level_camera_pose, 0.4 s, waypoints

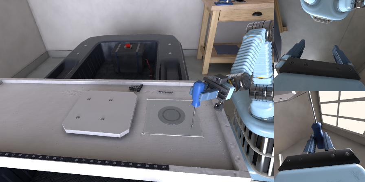R 176 355 457, -84 -19 -50, 51 1 -86, 28. L 799 337 517, 0 100 0, 99 0 -13, 94. Camera 1298, -4 59 81, 100 7 0
R544589364416481450551501414028 L700584379500600500599500487094

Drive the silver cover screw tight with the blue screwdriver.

R543591364403483482519500402000
